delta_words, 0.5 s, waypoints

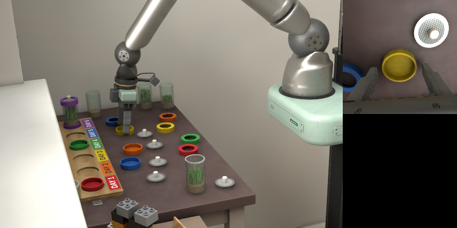R -179 632 1585, -13 99 -4, 28 0 -96, 69. Camera 659, -2 36 93, 100 5 0

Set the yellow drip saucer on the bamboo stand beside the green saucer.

R down 6 tipaway 0 close 16
